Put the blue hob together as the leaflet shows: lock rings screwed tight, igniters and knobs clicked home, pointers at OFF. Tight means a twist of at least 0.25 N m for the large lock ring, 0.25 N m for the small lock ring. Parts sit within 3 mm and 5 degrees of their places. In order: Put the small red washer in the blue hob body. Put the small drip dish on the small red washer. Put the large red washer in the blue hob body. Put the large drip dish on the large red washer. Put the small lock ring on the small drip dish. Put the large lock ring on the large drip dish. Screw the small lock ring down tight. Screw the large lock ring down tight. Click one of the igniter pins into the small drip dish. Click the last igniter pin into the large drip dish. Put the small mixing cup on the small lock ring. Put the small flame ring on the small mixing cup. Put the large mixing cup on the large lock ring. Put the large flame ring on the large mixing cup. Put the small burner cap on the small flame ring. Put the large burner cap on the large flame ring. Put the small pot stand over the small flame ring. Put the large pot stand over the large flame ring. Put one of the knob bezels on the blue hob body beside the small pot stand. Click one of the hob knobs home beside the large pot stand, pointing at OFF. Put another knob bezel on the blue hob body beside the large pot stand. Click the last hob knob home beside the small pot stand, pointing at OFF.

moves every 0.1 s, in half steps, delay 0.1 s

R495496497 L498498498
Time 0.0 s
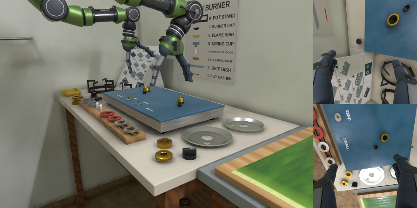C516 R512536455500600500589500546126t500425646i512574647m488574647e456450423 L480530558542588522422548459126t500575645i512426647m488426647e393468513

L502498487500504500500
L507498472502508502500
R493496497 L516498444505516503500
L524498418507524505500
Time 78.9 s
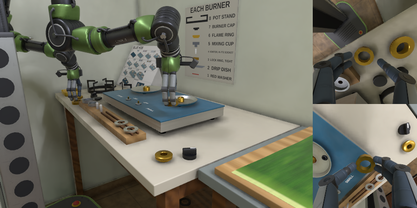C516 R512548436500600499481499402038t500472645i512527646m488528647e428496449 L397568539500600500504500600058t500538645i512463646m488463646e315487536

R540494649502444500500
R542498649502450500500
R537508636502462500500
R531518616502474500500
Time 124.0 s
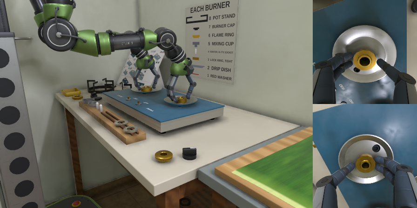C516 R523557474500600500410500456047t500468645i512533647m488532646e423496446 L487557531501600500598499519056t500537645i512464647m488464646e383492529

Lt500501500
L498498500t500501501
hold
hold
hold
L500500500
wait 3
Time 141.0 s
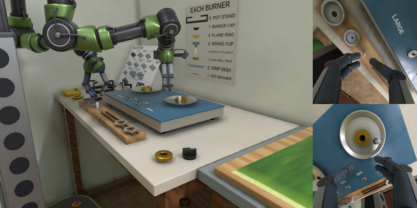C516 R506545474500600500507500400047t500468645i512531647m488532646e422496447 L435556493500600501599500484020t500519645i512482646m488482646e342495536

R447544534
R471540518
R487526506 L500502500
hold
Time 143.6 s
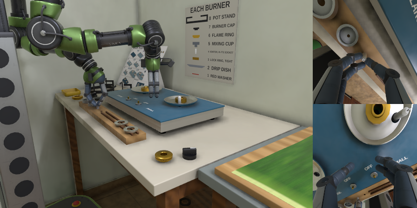C516 R496553481499600500506500400048t500467645i512532647m488532646e413495444 L435565492500600500599500483000t500508645i512486647m488496645e343495536

L529420515500498500500
L557416532500492500500
L584422546500486500500
L608440559500476500500
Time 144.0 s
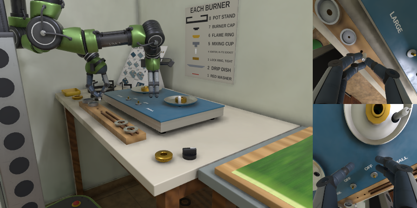C516 R496553481499600500506500400048t500467645i512532647m488532646e413495444 L438554494500600500599500484000t500508645i512486647m488497645e344495535

L624456567500468500500
L631472574500462500500
L632484575500460500500
L632490575502462500500
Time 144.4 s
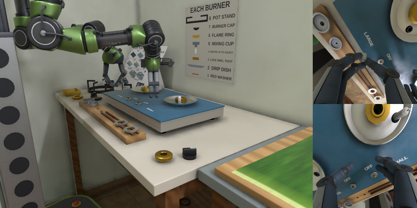C516 R496553481499600500506500400048t500467645i512532647m488532646e413495444 L456546503500600499600500499000t500508645i512486647m488497645e356496529

L627496572502466498500
L614506565502474498500
L593516554502482498500
L562524537
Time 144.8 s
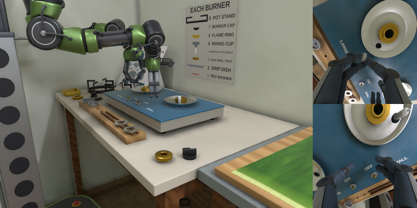C516 R496553481499600500506500400048t500467645i512532647m488532646e413495444 L477546514500600499598500518000t500508645i512486647m488497645e374494526

L537526522
hold
L505510503
hold
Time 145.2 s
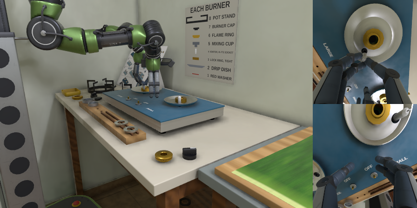C516 R496553481499600500506500400048t500467645i512532647m488532646e413495444 L485550519500600500598500522000t500508645i512486647m488497645e382492526

Lt500495498i500510496
hold
hold
hold
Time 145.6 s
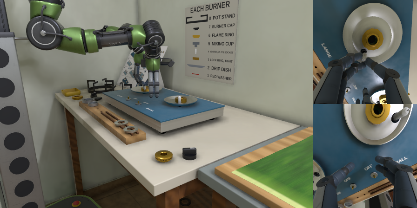C516 R496553481499600500506500400048t500467645i512532647m488532646e413495444 L485550519500600500598500522000t500508645i512487647m488497645e382492526

hold
hold
L496498501
L494498501
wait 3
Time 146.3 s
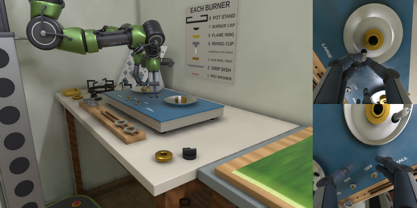C516 R496553481499600500506500400048t500467645i512532647m488532646e413495444 L485550519500600500598500522000t500508645i512487647m488497645e382492526

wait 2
L496498501
L496502501
L496506501
L496510501
L496512501
L496512501
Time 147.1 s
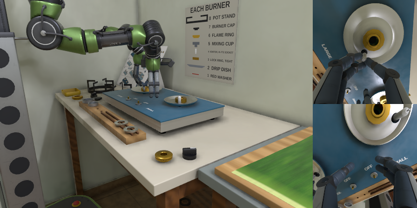C516 R496553481499600500506500400048t500467645i512532647m488532646e413495444 L485551520500600500598500522000t500508645i512487647m488497645e381493526

hold
L498504500t500496499i500511496
hold
hold
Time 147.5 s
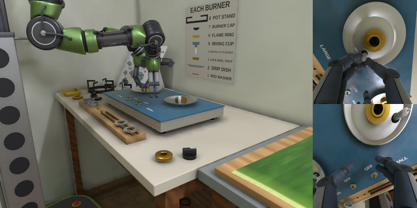C516 R496553481499600500506500400048t500467645i512532647m488532646e413495444 L484553520500600500598500522000t500508645i512487647m488497645e381493526

Lt500494497i500511495m500502499
L502502500t500485493i500517492m500508496
L506502499t500477486i500524487m500515492
L506504499t500476486i500526487m500515492
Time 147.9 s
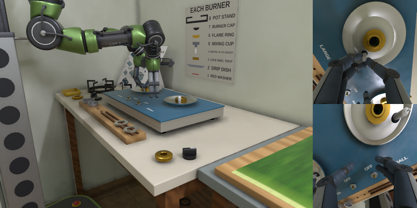C516 R496553481499600500506500400048t500467645i512532647m488532646e413495444 L485553520500600500598500522000t500508645i512487647m488498644e381493526

L504508499i500526486
L502512500i500527486
L502516500
L500518500
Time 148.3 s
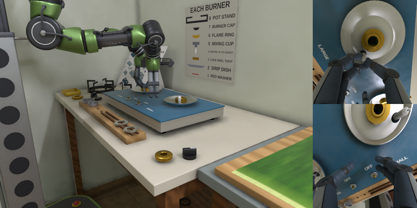C516 R496553481499600500506500400048t500467645i512532647m488532646e413495444 L485553520500600500598500522000t500506644i512487646m488502642e383492526

L500522498
L498524498
L498524498
L498526500
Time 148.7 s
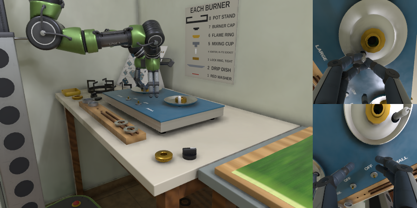C516 R496553481500600500506500400048t500467645i512532647m488532646e413495444 L486555520500600500598500522000t500506644i512487645m488502642e383492526

L500500500500500500500t500476485i500524491
hold
hold
hold
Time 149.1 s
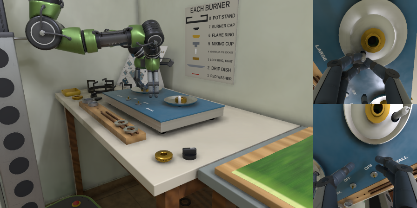C516 R495553481500600500506500400048t500467645i512532647m488532646e413495444 L486555519500600501598500522000t500505643i512486646m488502642e383492526

Li500526489
hold
hold
L498500500t500482490i500521492m500507496
